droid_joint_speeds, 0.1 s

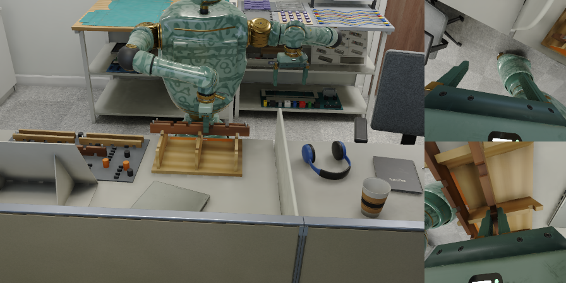R joints 108 17 -102 94 -114 95 -32, 501 -36 133, 0 0 -100, 98 -18 0, 12. L joints 77 81 -45 140 153 -134 109, 333 327 234, 0 0 -100, 0 -100 0, 110. Torso joints 239. Base. Camera 2011 -216 1007, -84 11 -52, 13 99 1

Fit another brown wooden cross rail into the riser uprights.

[-0.08, 0.00, -0.04, 0.01, -0.06, -0.08, 0.06, 1.00, -0.01, 0.01, 0.01, 0.00, -0.01, 0.01, -0.02, 0.00, 0.000, 0.000, 0.000, 0.00]
